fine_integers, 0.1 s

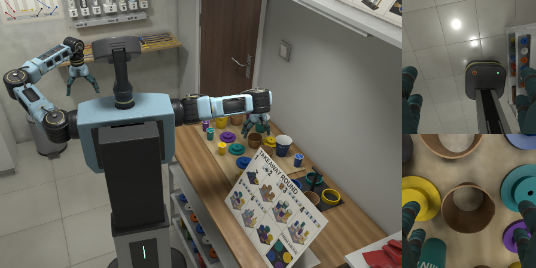R 327 -634 94, 0 0 -100, 1 100 0, 110, tips 19 -63 132, 19 63 131, -19 63 131, -19 -63 131. L 524 181 330, 0 0 -100, 0 -100 0, 112, tips 19 66 131, 19 -66 131, -19 -66 131, -19 66 131. Base. Camera -1033 -1 1207, 77 -19 -61, -23 -97 2
32712,-63400,9414,134,31381,56,11016,1860,-6301,13160,1857,6336,13129,-1857,6308,13123,-1857,-6258,13106,52379,18129,32966,-31405,-7,18,11170,1856,6610,13104,1857,-6607,13104,-1857,-6608,13104,-1857,6614,13101,0,0,0

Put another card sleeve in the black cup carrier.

32667,-63512,7659,143,31381,50,9813,1860,-5501,13160,1857,5536,13129,-1857,5408,13123,-1857,-5358,13106,52388,18104,32957,-31412,-7,10,11170,1856,6610,13104,1857,-6607,13104,-1857,-6607,13104,-1857,6614,13101,3,-1,-1
